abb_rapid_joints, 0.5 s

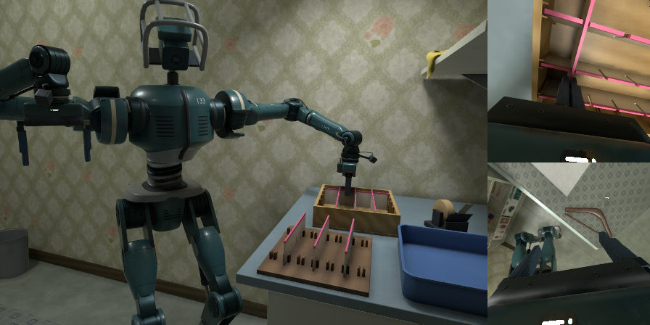R joints 159 86 -134 125 -72 107 -140, 307 -370 1049, 0 0 -100, 0 -100 0, 110. L joints 68 102 -87 93 -86 70 31, 285 605 843, 0 0 -100, 66 -76 0, 3. Torso joints 357. Base. Camera 1161 -403 1180, -84 51 -18, 52 86 2
T_ROB_R: MoveAbsJ [158.7,85.8,-134.3,124.7,-72.3,107.4,-140.2], vmax, fine, tool0;
T_ROB_R: g_MoveTo 110.0;
T_ROB_L: MoveAbsJ [67.6,101.9,-87.4,92.5,-86.1,70.5,30.9], vmax, fine, tool0;
T_ROB_L: g_MoveTo 2.8;
Set_torso [356.7];
Set_base [0.0,0.0,0.0];

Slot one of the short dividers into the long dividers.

T_ROB_L: MoveAbsJ [67.5,102.2,-87.6,93.0,-86.3,69.8,31.2], vmax, fine, tool0;
T_ROB_L: g_MoveTo 29.8;
Set_base [-0.1,0.1,0.0];
